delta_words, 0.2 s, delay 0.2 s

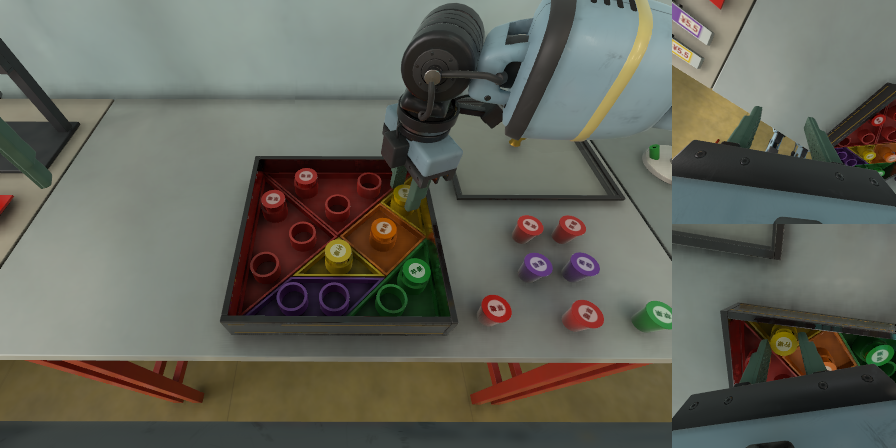R 106 371 322, 0 100 0, 35 0 -94, 39. L -341 242 219, 1 100 0, 91 -1 41, 60. Base. Head 0 55. Camera 419, 0 82 58, 100 0 0

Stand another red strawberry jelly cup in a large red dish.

R up 8 open 11 E499500
